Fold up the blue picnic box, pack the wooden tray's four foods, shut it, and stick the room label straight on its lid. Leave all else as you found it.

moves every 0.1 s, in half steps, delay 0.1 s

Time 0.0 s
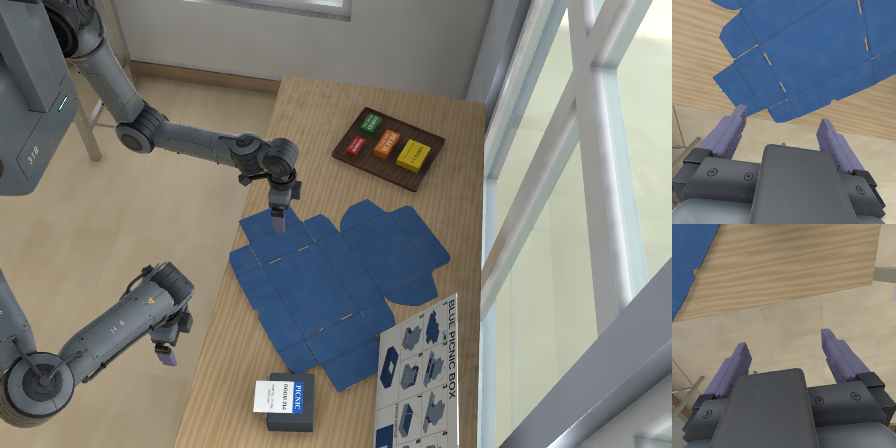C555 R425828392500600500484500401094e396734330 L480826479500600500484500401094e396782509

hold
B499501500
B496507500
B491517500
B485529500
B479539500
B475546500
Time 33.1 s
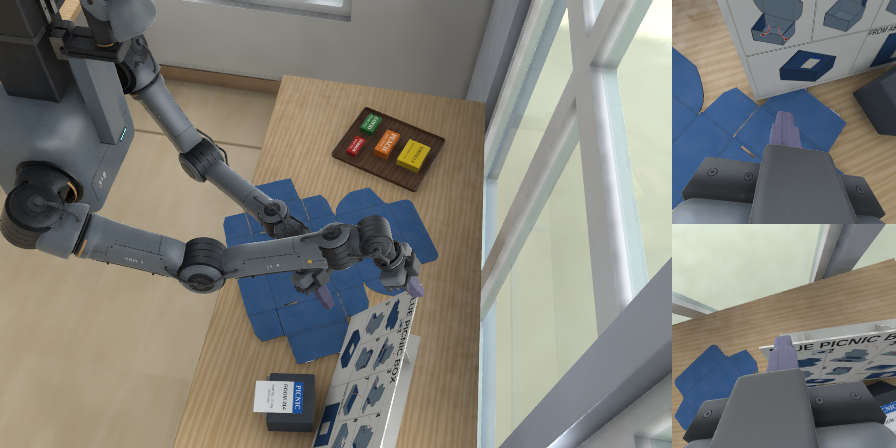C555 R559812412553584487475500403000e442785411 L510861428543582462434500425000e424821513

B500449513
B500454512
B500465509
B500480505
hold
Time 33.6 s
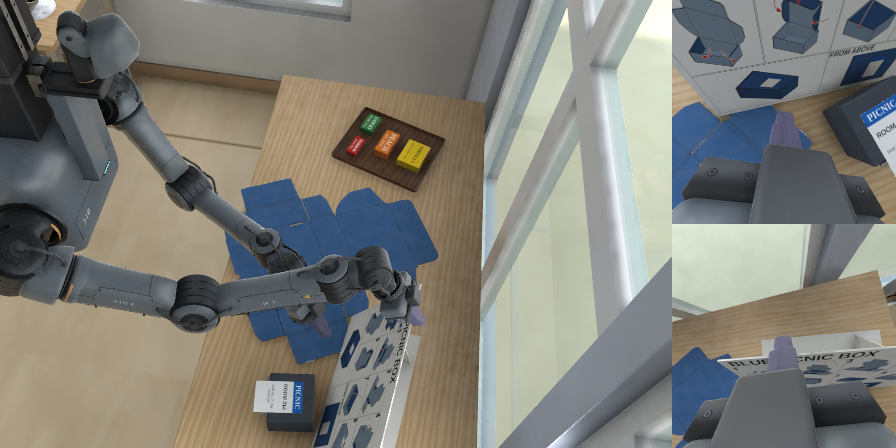C555 R559812397554584488479500402000e442785394 L509860411545582463437500423000e420821495

hold
hold
hold
hold
hold
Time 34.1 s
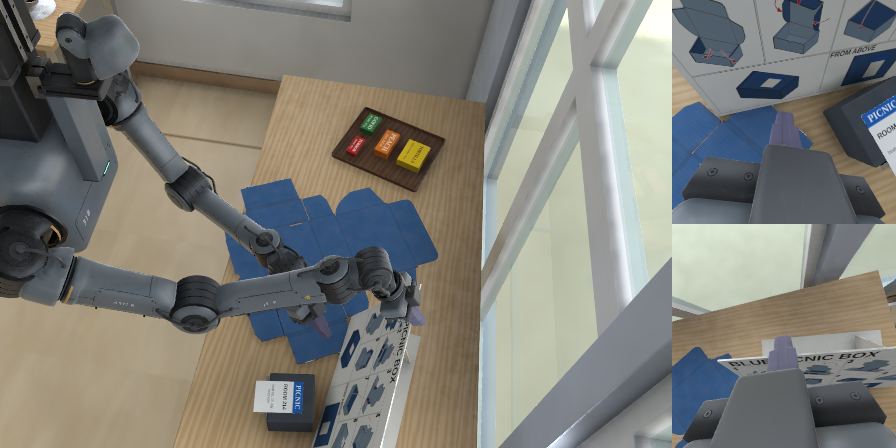C555 R559812398554584489479500402000e442786393 L509861412545582464437500423000e420821494

hold
hold
hold
R508512497 L506526500
R515524495 L515552499
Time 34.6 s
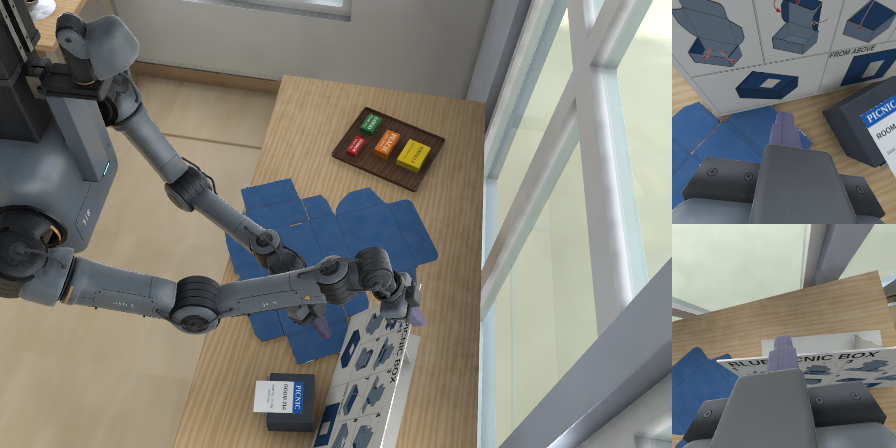C555 R559812398554584489479500402000e442786393 L509861412545582464437500423000e419821494

R513528495 L516562498
R508526497 L516560497
R504522499 L513560500
R502520499 L513552500
R502520499 L508536499
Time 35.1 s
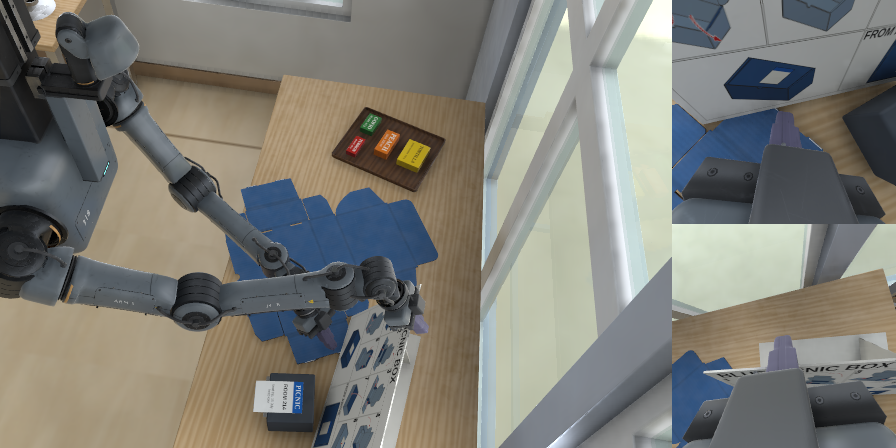C555 R562819397554584489479500402000e443783394 L514878412545582464437500423000e423818492

R502520499 L502524499
R500512500 L500520500
L498520501
L498526501
L499532503501498502500
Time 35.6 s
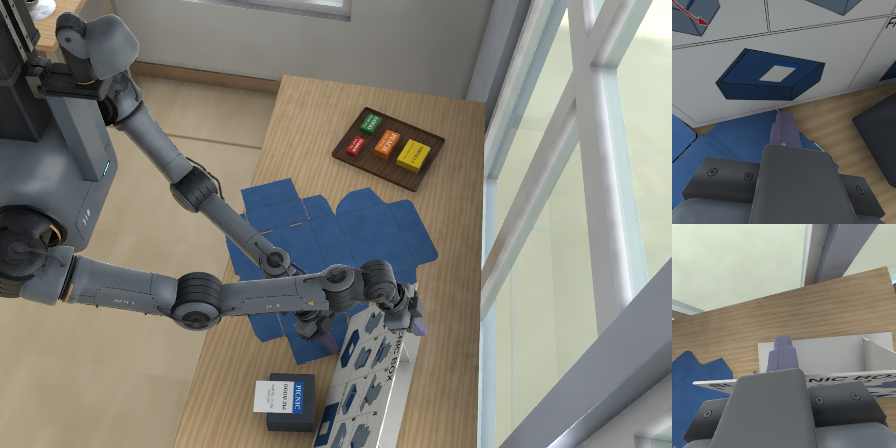C555 R562822397554584489479500402000e442783394 L514882411545581463437500423000e424816490

L499534503
hold
R499500498
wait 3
R499498498
hold
R499498498
hold
hold
R499500498
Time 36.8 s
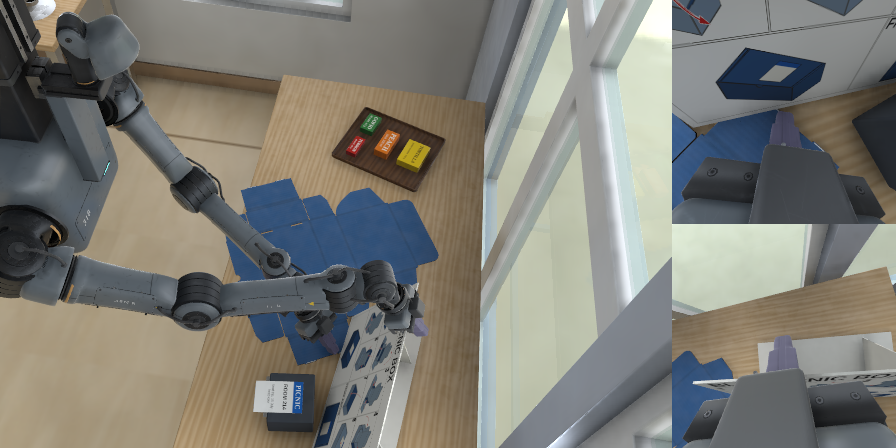C555 R562822397554584489479500402000e442783394 L515882411545581463437500422000e424816490

hold
R494502500
R484506503
R478508504
R476504504
R469504509
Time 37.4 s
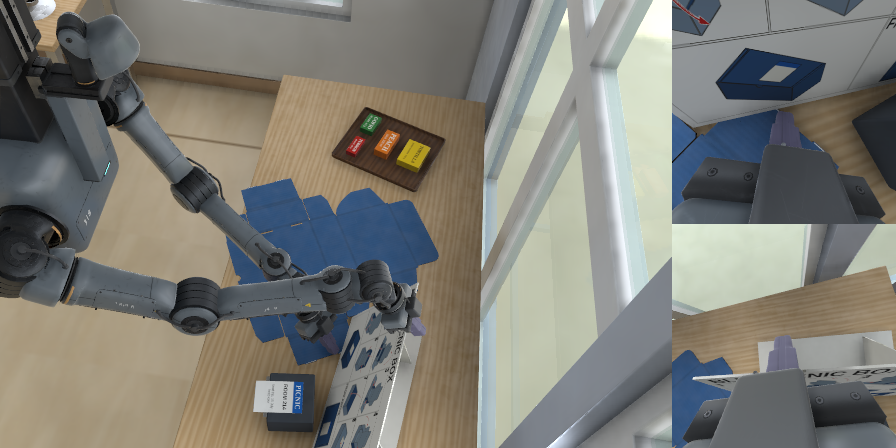C555 R560822397555583488478501402000e440789393 L515882411545581463437500423000e424816490

R464504513
R460508512
R456514513500498506500
R452518515
R451522517
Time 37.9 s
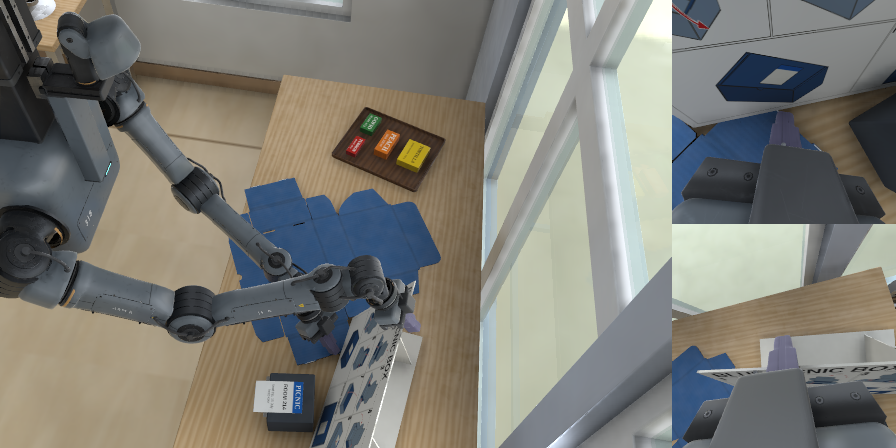C555 R557818398556582488479501402000e437793392 L515881410545582463437500423000e424816490

R447526519
R445530519
R442534521
R439538519
R490514501501500502510 L482508504501500502500
